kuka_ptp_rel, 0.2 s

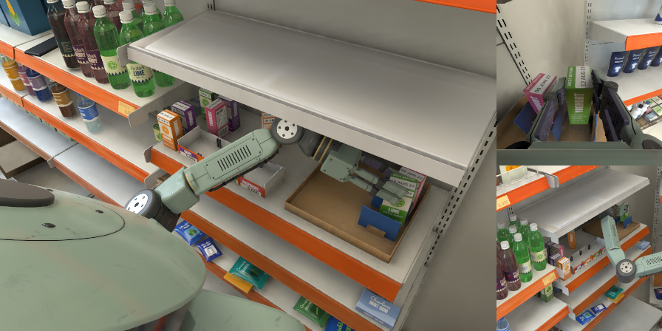R joints -36 80 65 105 50 56 41, 642 -329 886, -22 -93 -29, -97 23 0, 37. Torso joints 431. Base. Camera 70 -172 1417, 72 19 -67, 22 -97 -4

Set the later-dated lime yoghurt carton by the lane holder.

PTP_REL {A1 -0.46, A2 -0.23, A3 -0.27, A4 -0.39, A5 -0.38, A6 0.84, A7 0.55}
GRIP(35.2)
